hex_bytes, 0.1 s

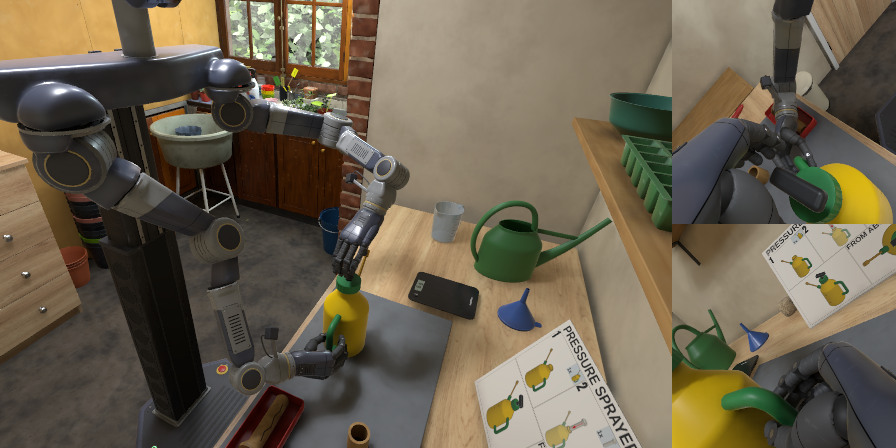R 32 730 650, 41 21 89, 91 0 -42, 18, tips 15 30 124, 21 64 125, 4 63 125, -13 64 121, -28 66 109. L 68 551 745, 1 100 1, 66 -2 75, 89, tips 15 5 124, 22 -99 125, 4 -98 125, -13 -98 121, -28 -99 105. Base. Camera 855, 3 51 86, 100 -5 0

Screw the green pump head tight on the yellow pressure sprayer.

800800800800800800CFC8008008008008008008008008008008008008008008007FD8038047F88005971347FD7F080080080080080080080080080080080080F80E800800800
